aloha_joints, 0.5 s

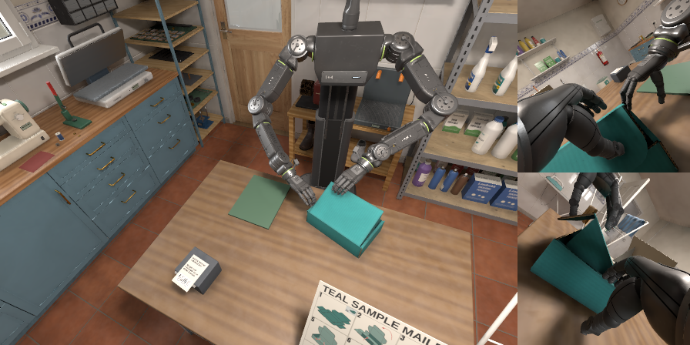R joints 38 35 -61 72 107 -20 -61, 588 -115 918, 28 32 -90, 59 69 43, 71, tips 13 -2 105, 17 81 105, 3 82 105, -11 81 103, -23 82 89. L joints 58 35 -89 89 20 -14 58, 567 8 987, 22 -40 -89, -71 56 -43, 57, tips 13 -4 105, 18 -73 105, 3 -76 105, -10 -74 102, -23 -73 92. Torso joints 878. Base. Camera 1315 -96 1832, -67 -20 -71, -20 98 -9
[1.021, 0.605, -1.555, 1.550, 0.352, -0.239, 1.007, 0.71, 0.013, -0.004, 0.105, 0.018, -0.073, 0.105, 0.003, -0.076, 0.105, -0.010, -0.074, 0.102, -0.023, -0.073, 0.092, 0.664, 0.617, -1.059, 1.251, 1.863, -0.347, -1.070, 0.88, 0.013, -0.002, 0.105, 0.017, 0.081, 0.105, 0.003, 0.082, 0.105, -0.011, 0.081, 0.103, -0.023, 0.082, 0.089, 0.878, 0.000, 0.000, 0.000]

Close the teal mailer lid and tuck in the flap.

[1.161, 0.496, -1.728, 1.399, 0.505, -0.208, 1.017, 0.58, 0.012, -0.005, 0.104, 0.018, -0.074, 0.106, 0.003, -0.074, 0.105, -0.010, -0.075, 0.102, -0.023, -0.076, 0.092, 0.679, 0.603, -1.077, 1.218, 1.852, -0.356, -1.054, 0.69, 0.013, -0.002, 0.105, 0.018, 0.081, 0.106, 0.002, 0.073, 0.107, -0.011, 0.082, 0.103, -0.023, 0.082, 0.089, 0.877, 0.000, 0.000, 0.000]
